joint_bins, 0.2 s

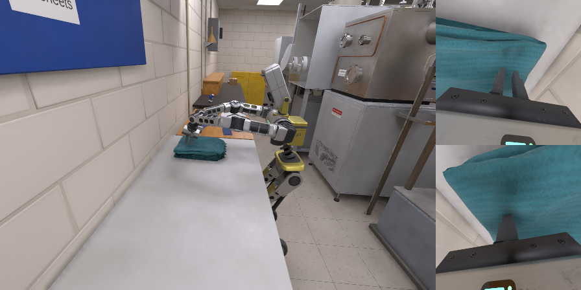R joints 99 5 -116 39 -60 60 -61, 660 -48 924, 28 25 -93, -96 4 -28, 0. L joints 101 8 -112 40 -62 64 -67, 662 72 953, 28 -25 -93, 95 -4 30, 16. Torso joints 356. Base. Camera 414 1322 1501, 3 -91 -41, -100 -5 4

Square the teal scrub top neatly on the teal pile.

127 128 128 128 128 127 128 0 128 128 127 129 127 127 129 38 128 128 128 128
